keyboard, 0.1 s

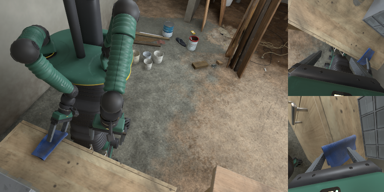R -397 957 491, -30 72 -62, -32 -69 -65, 84. L -100 745 381, -14 99 1, -99 -14 9, 110. Base. Camera 1807, 6 77 64, 100 -7 0

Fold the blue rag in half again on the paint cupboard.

R> r2 s1
